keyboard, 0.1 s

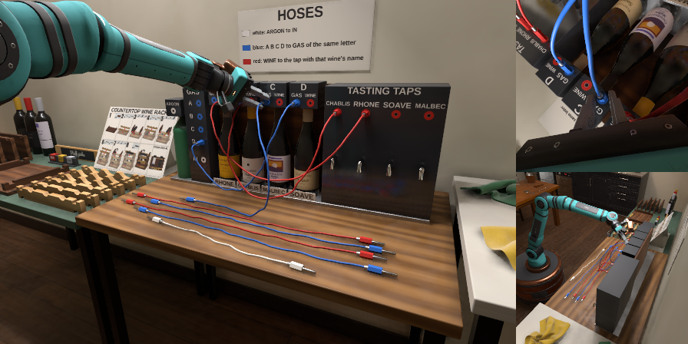R 8 110 985, 78 40 49, -57 77 28, 25. Camera 427, -1 32 95, 100 3 0

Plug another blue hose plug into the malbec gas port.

-
